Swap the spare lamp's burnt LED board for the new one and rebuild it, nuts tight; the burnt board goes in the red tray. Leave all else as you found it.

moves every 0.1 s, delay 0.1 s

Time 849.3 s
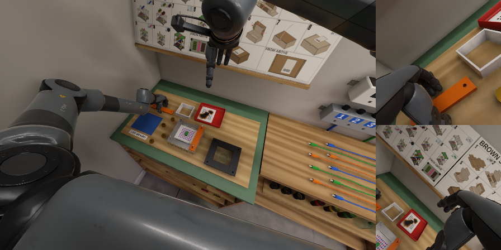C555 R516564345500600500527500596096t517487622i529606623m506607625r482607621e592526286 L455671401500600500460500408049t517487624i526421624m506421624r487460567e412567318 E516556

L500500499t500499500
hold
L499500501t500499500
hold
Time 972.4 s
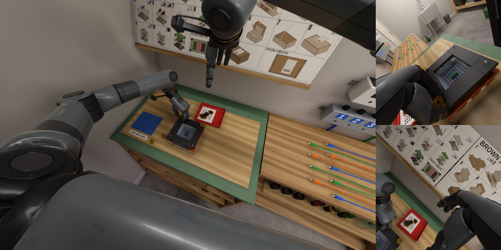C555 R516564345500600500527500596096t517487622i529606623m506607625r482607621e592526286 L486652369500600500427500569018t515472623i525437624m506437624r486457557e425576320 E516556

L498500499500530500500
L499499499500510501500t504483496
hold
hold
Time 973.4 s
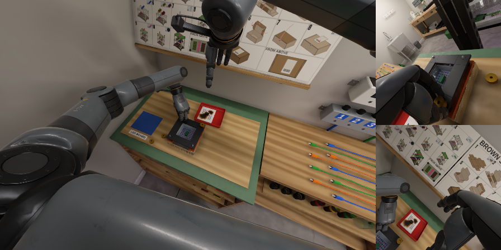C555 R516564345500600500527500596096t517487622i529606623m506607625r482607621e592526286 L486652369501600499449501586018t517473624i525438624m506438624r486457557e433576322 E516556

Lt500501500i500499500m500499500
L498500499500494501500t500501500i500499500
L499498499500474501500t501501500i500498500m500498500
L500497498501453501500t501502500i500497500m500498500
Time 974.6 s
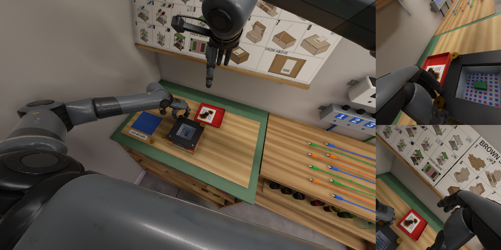C555 R516564345499600500527500596096t517487622i529606623m506607625r482607621e592526286 L486652369498600498412498452035t517479624i526428625m506428624r487459565e400578304 E516556

L499498502501454500500
R500500500 L500498501501447500500
L501499500502443500500
L501499500502442501500
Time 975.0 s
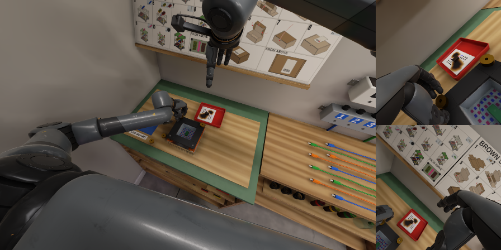C555 R516564345500600500527500596096t517487622i529606623m506607625r482607621e592526286 L486652369499600498467498406035t517479624i526428625m506428624r487460566e406595295 E516556

L501500500502442501500
L501501499502441501500
L501501501501443501500e558519506
L500500503501445501500
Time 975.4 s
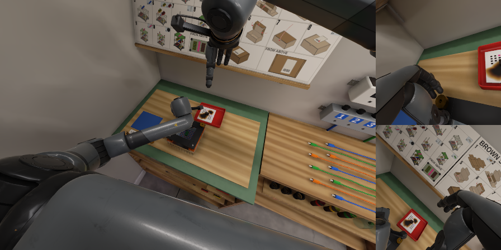C555 R516564345500600500527500596096t517487622i529606623m506607625r482607621e592526286 L486652369500600499551499414035t517479624i526428625m506428624r487460566e429608295 E516556

L500499503501463501500
L501499501501485501500
hold
hold
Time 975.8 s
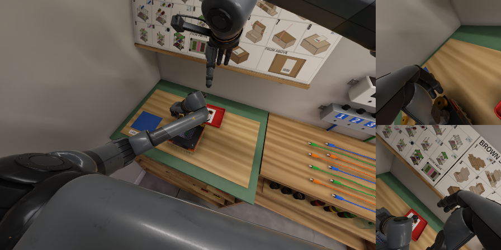C555 R516564345499600500527500596096t517487622i529606623m506607625r482607621e592526286 L486653370500600499583500444035t517479624i526428625m506428624r487460566e439609296 E516556

Lt500497500i500502500m500501500
L501500501500501500500t500494500i499506500m500507500
L501500501500502500500t500499500m500510500
L501499501501502500500i499506500m500505500
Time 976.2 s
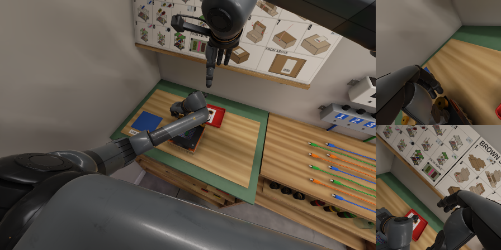C555 R516563345500600500527500596096t517487622i529606623m506607625r482607621e592526286 L486652370500600500583500444029t516477624i525431625m506432625r487460566e439609296 E516556

Lt501498500i500501500m500499500
L499500500500505500500t501488498i500504499m500502499r500500499
L500500499500525500500t502477494i499509497m500509497r500500497e472496497
L501500498500545500500t503467488i499515495m500514494
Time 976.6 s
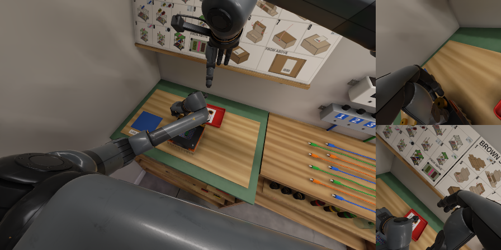C555 R516564345499600500527500596096t517487622i529606623m506607625r482607621e592526286 L486652370500600500577500436022t517474624i525436624m506436624r487460566e434608295 E516556

L498500498500554500500t503468487i499513495m500513494r500500497e442485494
L497500499500556499500t503469487i499513495m500516493r500500497
L497500500500557499500r500500497e447470499
L497500501500556500500r500500497
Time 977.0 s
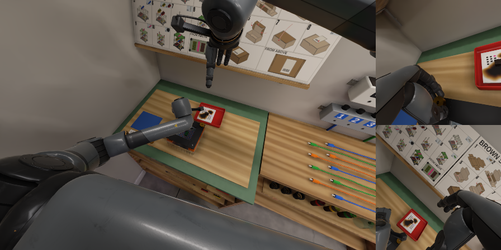C555 R516564345499600500527500596096t517487622i529606623m506607625r482607621e592526286 L487653370500600500506500400017t518471623i525439623m506437624r487460561e411599294 E516556

L497500502500556500500r500500497
L498500502500555499500t501471489m500515494e474453520
L498500501500550499500
L499500501500543499500t500474490i499511496m500513494r500499499
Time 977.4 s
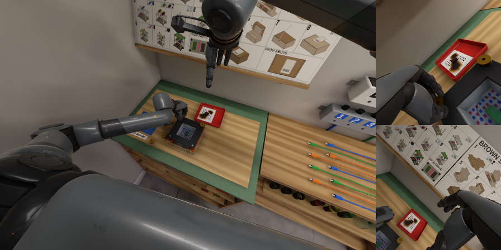C555 R516564345499600500527500596096t517487622i529606623m506607625r482607621e592526286 L487652370499600500430500428017t519471623i525439623m506437624r487460558e400581302 E516556

L499500501500539500500t499475491i499510497m500513495
L500500500500537500500t499477492i499509497m500512495r500499499
R501500501 L501499500499539500500r500499499
L502499499499542499500m500512495r500499499
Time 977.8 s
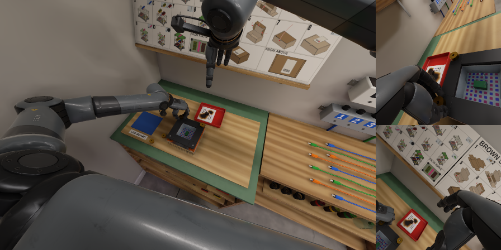C555 R516564345500600500527500596096t517487622i529606623m506607625r482607621e592526286 L487652369499600501402499479017t518471623i525438624m506437624r487459557e404571311 E516556

L501498500500546499500t500477492r500499499
L500498500500552499500
L500498501499555500500t500475491i499510497m500513494
L500498501500557500500t500474490
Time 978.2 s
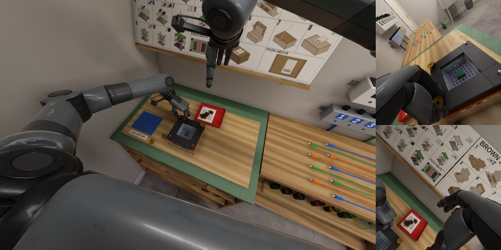C555 R516564345500600500527500596096t517487622i529606623m506607625r482607621e592526286 L487652369500600501413499549017t518471623i525439624m506437624r486457556e421575319 E516556

L500498501500557500500
L499499501500557500500i499512496
L498500500499544501500e545494508
R499499498 L498499499500522501500t498476491i499514495
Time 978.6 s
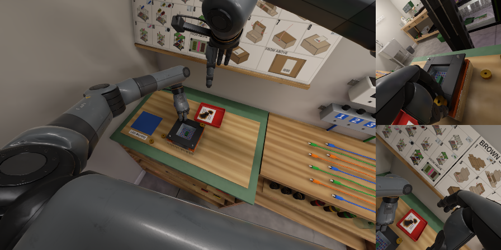C555 R516564345500600500527500596096t517487622i529606623m506607625r482607621e592526286 L486652369501600501477500597017t519471623i525436625m506438624r486457556e443574324 E516556

L499499499500496500500
hold
R498500500
hold
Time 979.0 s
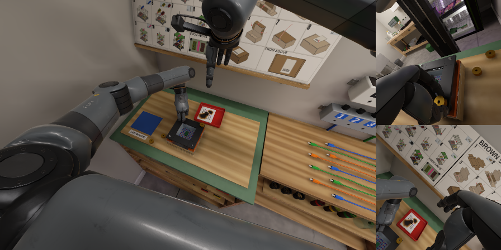C555 R516563345500600500527500596096t517487622i529606623m506607625r482607621e592526286 L486652369501600500478500598017t518471623i525437624m506438624r486457556e442574325 E516556

hold
Lt497480493i499511496m500509496
L499498499t499492498i500504499m500504499
Lt500501500i500499500m500499500
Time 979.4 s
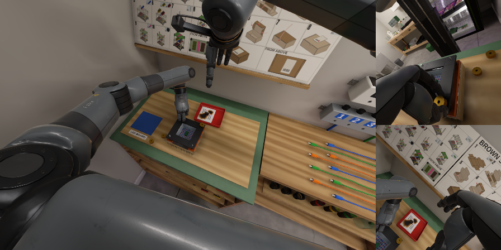C555 R516564345499600500527500596096t517487622i529606623m506607625r482607621e592526286 L486652369501600500478500598018t518471623i525436624m506437624r486457556e442574325 E516556

L500496499500501500500t500501500i500499500
L500487499t500501500i500498500m500499500
L498479498500499500500t500501500i500498500m500499500
L487484491500491500500t500504500i500495500m500495500r500501502
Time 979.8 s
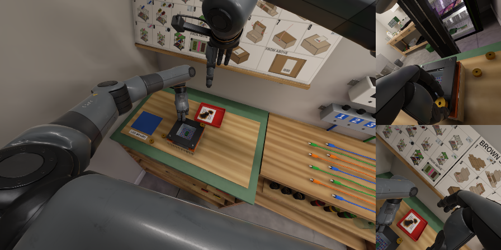C555 R516564345499600500527500596096t517487622i529606623m506607625r482607621e592526286 L486648369501600500479500598022t519473623i525434624m506435624r486457556e439572325 E516556

R500500499 L475494483500481500500t499507500i501492500m500491500r500501505
L465501477500475500500r500502507
R499499500 L460505473499471500500t499504500r500502506
L460509471499470500500r500501505
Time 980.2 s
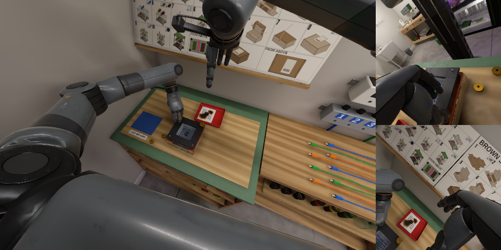C555 R516564345499600500527500596096t517487622i529606623m506607625r482607621e592526286 L475646362500600501451499587036t518479623i526427624m506427624r487459562e413571316 E516556

L461513472499470500500
R501500499 L463518474499472499500t499500500r500500502e456486466
L465524476499474499500
L468528478500476500500
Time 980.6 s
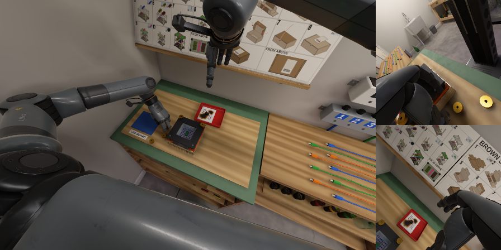C555 R517564345499600500527500596096t517487622i529606623m506607625r482607621e592526286 L457653350500600500418500558038t517481623i526426624m506426624r487460566e392566301 E516556

L472529480500479500500
L477524484500483500500
L484517489500488500500
L492509494500494500500
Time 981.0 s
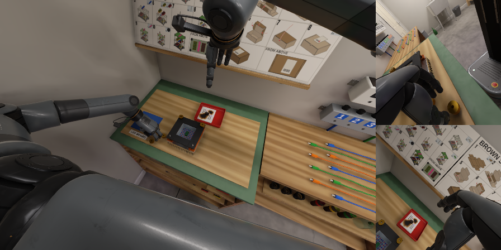C555 R517564345500600500527500596096t517487622i529606623m506607625r482607621e593526286 L446664342500600501405500531038t517481623i526426624m506426624r487460566e386564293 E516556

hold
hold
hold
L501501499499500500500
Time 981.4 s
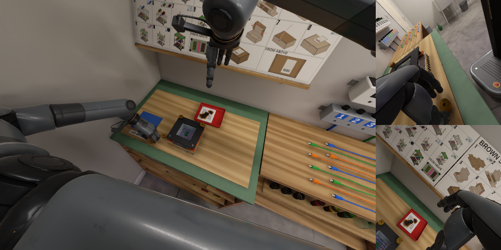C555 R517564345500600500527500596096t517487622i529606623m506607625r482607621e592526286 L444665341500600501404500528038t517481623i526426624m506426624r487460566e385564292 E516556

L501502498
L501503498
R500500500 L500504499
L500505500
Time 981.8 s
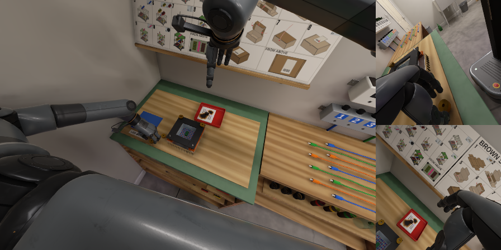C555 R517564345500600500527500596096t517487622i529606623m506607625r482607621e592526286 L445667340500600500404500528038t517481623i526426624m506426624r487460566e386565292 E516556

L500505500
L500504500500500499500
L500504500
L500504500
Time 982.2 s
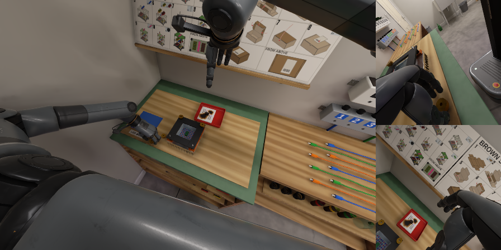C555 R516564345500600500527500596096t517487622i529606623m506607625r482607621e592526286 L445669340501600500404501528038t517481623i526426624m506426624r487460566e386567292 E516556

L500505500
L500505500
L500504500
L500504500
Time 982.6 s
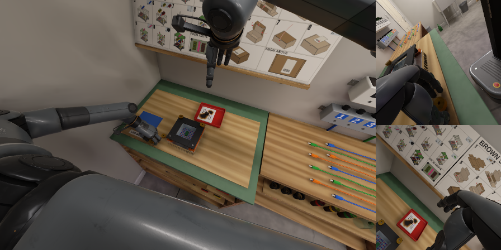C555 R516564345500600500527500596096t517487622i529606623m506607625r482607621e592526286 L445671340501600500404501528038t517481623i526426624m506426624r487460566e387568293 E516556

L500500500
hold
hold
hold
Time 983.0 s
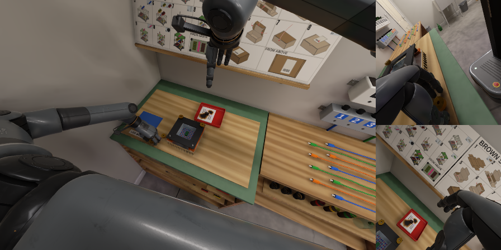C555 R516564345500600500527500596096t517487622i529606623m506607625r482607621e592526286 L445671340500600500404500528038t517480623i526426624m506426624r487460566e387568293 E516556

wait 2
Lt500499500i500502500m500502500
Lt500493500i499507500m500507500
Lt500489500i499511500m500511500
Lt500498500i500501500m500501500
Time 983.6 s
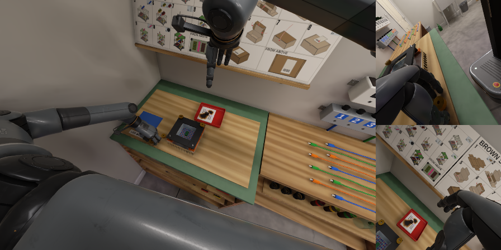C555 R516564345500600500527500596096t517487622i529606623m506607625r482607621e592526286 L445671341500600500404501528030t517478623i526431625m506431624r487460566e387568293 E516556

Lt501492498i500503499m500503499r500499499
Lt501485496i500506498m500506497r500500497
Lt502480495i499510498m500510497r500500497
Lt501487497i499507499m500508498r500500497
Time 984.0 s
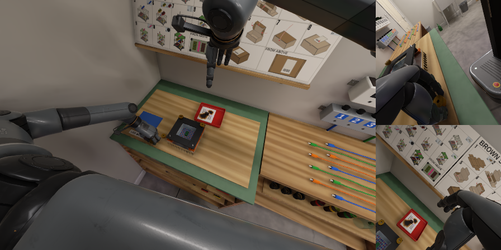C555 R516564345500600500527500596096t517487622i529606623m506607625r482607621e592526286 L445671340501600500404501528019t517470622i525435624m506435624r487460564e387568292 E516556

Lr500500497
Lt501487496i499507498r500500497
Lt501486496r500500497
hold
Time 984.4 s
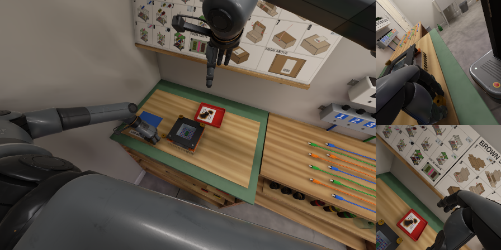C555 R516564345500600500527500596096t517487622i529606623m506607625r482607621e592526286 L445671341501600500404501528018t517470623i525435624m506435624r487460561e387568293 E516556

Lt502485496m500508497r500499498
L500499500i499507498r500499498
L500498500t502484495
L502491500500498501500i499508498r500499499
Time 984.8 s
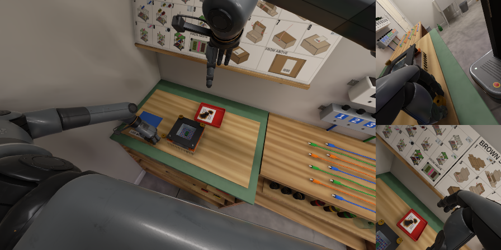C555 R516564345500600500527500596096t517487622i529606623m506607625r482607621e592526286 L445671340501600500404501528018t517470623i525435624m506435624r487459558e387568292 E516556

L503483499500494501500
L505479499500484500500
L509478499500474500500
L510480499500472501500
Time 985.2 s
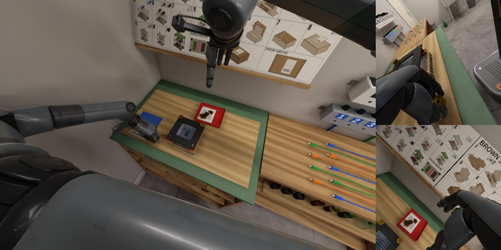C555 R516564345500600500527500596096t517487622i529606623m506607625r482607621e592526286 L447663340500600500401500511018t517470623i525435624m506435624r487458557e383559289 E516556

L509483499500475501500
L508485500500476500500
L508486500500476500500
L508489500500477500500
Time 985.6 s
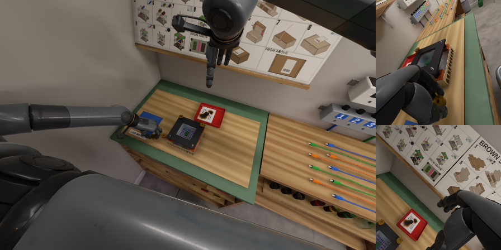C555 R516564345500600500527500596096t517487622i529606623m506607625r482607621e592526286 L450656340499600500404499472018t517470623i525435624m506435624r487458557e380550286 E516556

Re500500500 L509491499500479499500e493509483
L508491499500480499500e492518478
L508491500500478500500
L512490501500470501500e496544468
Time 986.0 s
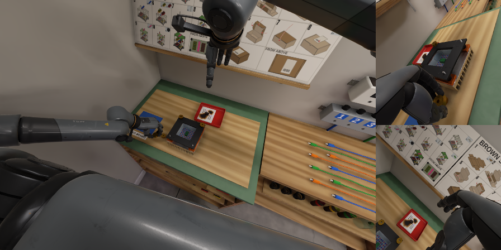C555 R516564345499600500527500596096t517487622i529606623m506607625r482607621e592526286 L455652340500600499417500444018t517470623i525435624m506435624r487458557e377556278 E516556

L514489501501461501500
L513488502501456500500
L514489501501456500500
L516493500501456501500
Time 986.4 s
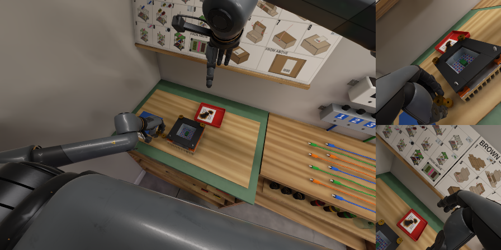C555 R517564345500600500527500596096t517487622i529606623m506607625r482607621e592526286 L461647340500600499462500408018t517470623i525435624m506435624r487458557e382584264 E516556

L517496501500456501500
L518498501499457501500e550553509
L518501500499458501500e554545513
L518505499500459501500e557539513
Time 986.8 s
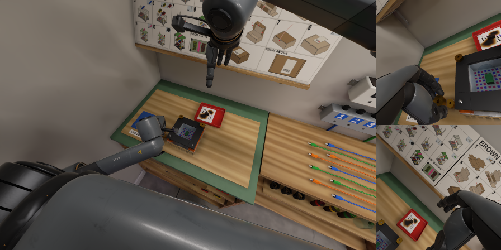C555 R516564345500600500527500596096t517487622i529606623m506607625r482607621e592526286 L467646340500600500527500404018t517470623i525435624m506435624r487458557e403607265 E516556

L517508499500460501500e557531512
L515507499499468501500
L511505499499479500500
L506503500500489500500
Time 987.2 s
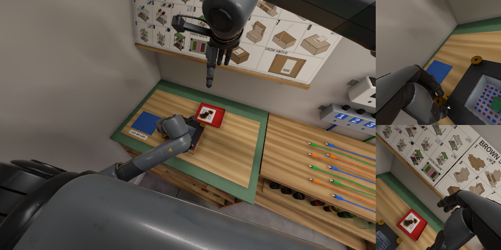C555 R516564345500600500527500596096t517487622i529606623m506607625r482607621e592526286 L473649340500600500573500432018t517470623i525435624m506435624r487458557e423617268 E516556

L502500500
hold
hold
hold
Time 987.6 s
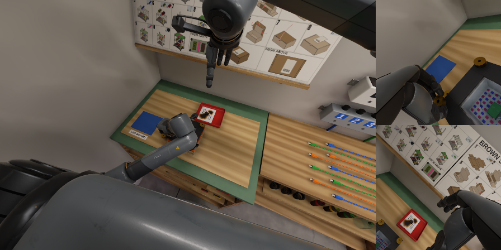C555 R516564345500600500527500596096t517487622i529606623m506607625r482607621e592526286 L474649340500600500577500436018t517470623i525435624m506435624r487458557e424617268 E516556

L502501500
L502502499
hold
hold
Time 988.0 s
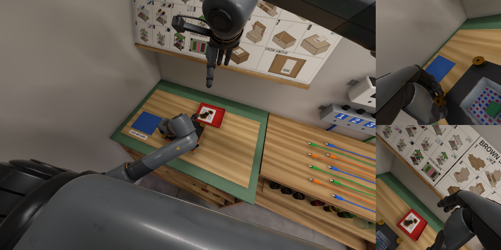C555 R516564345500600500527500596096t517487622i529606623m506607625r482607621e592526286 L474649340500600500577500436018t517470623i525435624m506435624r487458557e424617268 E516556

L499501500
L499503500
L498503500
L498503500
L499503500
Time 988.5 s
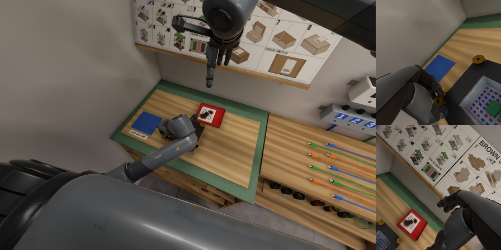C555 R516564345500600500527500596096t517487622i529606623m506607625r482607621e592526286 L474651340500600500577500436018t517470623i525435624m506435624r487458557e424617267 E516556

L500504500
L500504500
L500504500
L500504500
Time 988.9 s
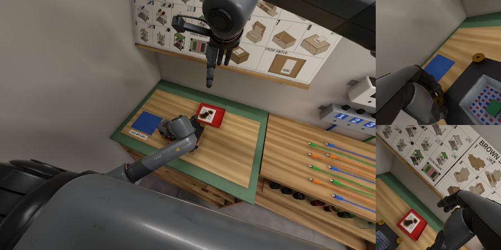C555 R516564345499600500527500596096t517487622i529606623m506607625r482607621e592526286 L473652340500600500577500436018t517470623i525436624m506436624r487458557e424617267 E516556

L500500500
hold
hold
hold
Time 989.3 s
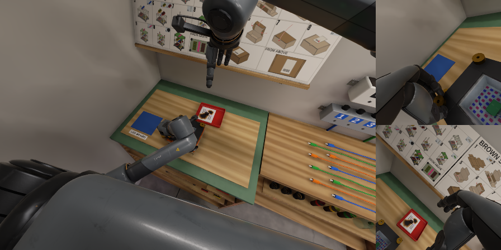C555 R516564345500600500527500596096t517487622i529606623m506607625r482607621e592526286 L474652340500600500577500436018t517470623i525436624m506436624r487458557e424617267 E516556

hold
hold
L500500499499524500500
L500500498499549500500
L499500498500558499500t501485496m500507498r500499499e433464498
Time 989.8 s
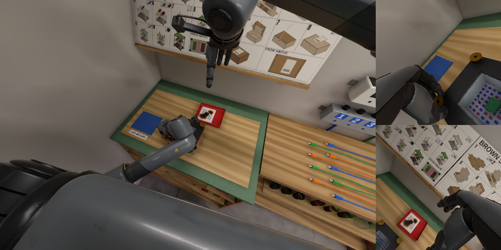C555 R516564345499600500527500596096t517487622i529606623m506607625r482607621e592526286 L473652340499600500559500419018t517470623i525436624m506436624r487458557e412613266 E516556

L499500498500558499500
L498500499500558499500e443446509
L497501500500558499500
L496501501499556499500t501486496i500507498m500506498
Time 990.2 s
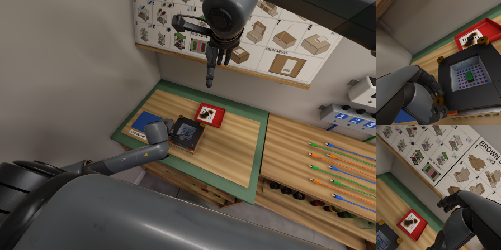C555 R516563345499600500527500596096t517487622i529606623m506607625r482607621e592526286 L473652339499600500474499403018t517470623i525435624m506436624r486457556e388591270 E516556

L496501501499554499500e477432538
L497501501500546499500
L498501501499538499500
L499501500499535500500
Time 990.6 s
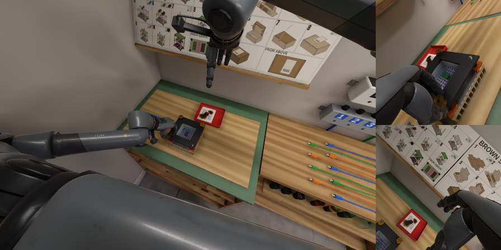C555 R516564345500600500527500596096t517487622i529606623m506607625r482607621e592527286 L473652339500600500415500448018t518470623i525435624m506435624r486457556e383566286 E516556

L499501500500533500500
L500501500499533500500
L501501499499536500500
L501500499499542500500
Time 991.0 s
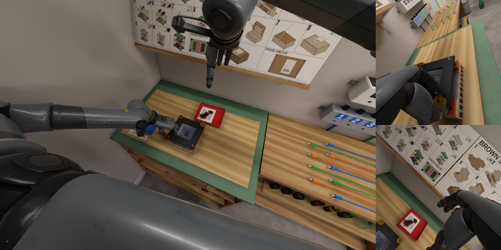C555 R516564345500600500527500596096t517487622i529606623m506607625r482607621e592526286 L472652340500600500401500489018t518470623i525435624m506435624r486457556e386559296 E516556

L500500500499546500500
L500500500499551499500
L499500501500556499500
L499500501500558500500
